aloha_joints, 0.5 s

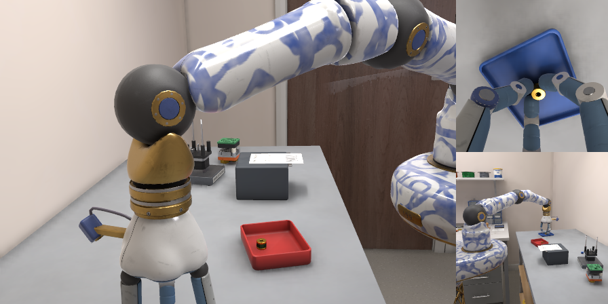R joints -25 70 -17 38 18 71 170, 678 223 19, 3 2 -100, -91 -41 -4, 12, tips 0 -7 147, 15 8 146, -15 8 146. Torso joints 509. Base. Camera 699 593 322, -24 -94 -26, -97 26 -4
[-0.437, 1.225, -0.300, 0.664, 0.307, 1.244, 2.961, 0.08, 0.000, -0.007, 0.147, 0.015, 0.008, 0.146, -0.015, 0.008, 0.146, 0.509, 0.000, 0.000, 0.000]

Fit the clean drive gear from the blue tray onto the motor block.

[-0.438, 1.175, -0.303, 0.659, 0.301, 1.299, 2.951, 0.00, 0.000, -0.006, 0.147, 0.011, 0.006, 0.145, -0.013, 0.007, 0.145, 0.509, 0.000, 0.000, 0.000]
